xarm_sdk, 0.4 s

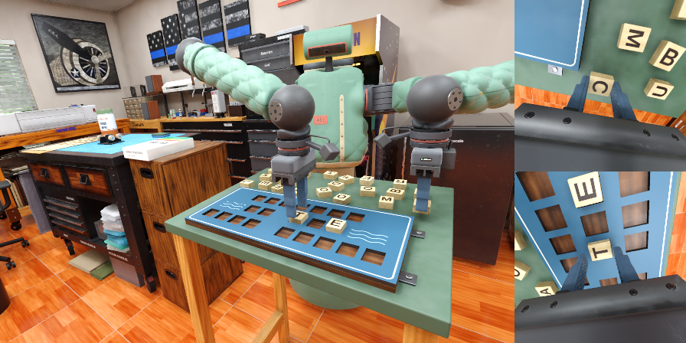R 874 -98 47, 0 0 -100, 93 -38 0, 43. L 824 162 38, 0 0 -100, -93 36 -1, 35. Base. Camera 1390 -45 297, -92 -24 -30, -22 97 -10
right.set_servo_cartesian([873.7, -97.9, 46.7, -179.9, 0.2, 68.0])
right.set_gripper_position(332)
left.set_servo_cartesian([824.0, 161.5, 38.0, -179.7, 0.0, -111.2])
left.set_gripper_position(271)
base.move(0.0, 0.0, 0.0)

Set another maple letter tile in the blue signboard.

right.set_servo_cartesian([815.9, -122.7, 54.5, -179.9, 0.3, 86.6])
left.set_servo_cartesian([821.5, 112.8, 62.5, -179.8, 0.0, -111.5])
left.set_gripper_position(186)
base.move(0.0, -0.1, 0.0)
